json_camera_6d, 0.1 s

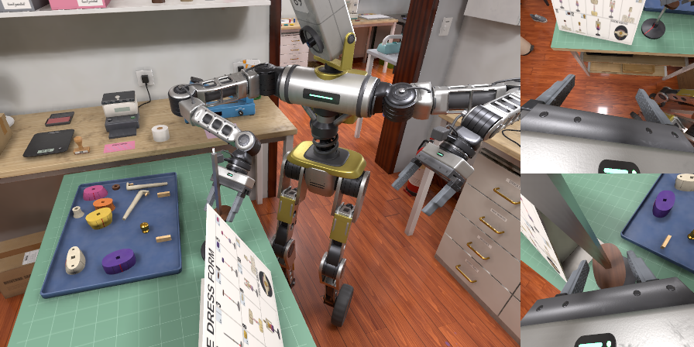R -114 108 910, -38 92 -10, -84 -30 46, 69. L 348 52 754, -60 76 23, -18 -41 89, 110. Base. Camera 751, 0 -83 -56
{"right": {"position": [-0.114, 0.108, 0.910], "rotation": [-0.389, -0.259, -0.884, -0.839, -0.297, 0.456], "gripper": 0.069}, "left": {"position": [0.348, 0.052, 0.754], "rotation": [-0.778, -0.496, -0.385, -0.180, -0.410, 0.894], "gripper": 0.110}, "base": [0.000, 0.000, 0.000]}

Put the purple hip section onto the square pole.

{"right": {"position": [-0.109, 0.095, 0.910], "rotation": [-0.389, -0.259, -0.884, -0.839, -0.297, 0.456], "gripper": 0.069}, "left": {"position": [0.348, 0.052, 0.754], "rotation": [-0.778, -0.496, -0.385, -0.180, -0.410, 0.894], "gripper": 0.110}, "base": [0.000, 0.000, 0.000]}
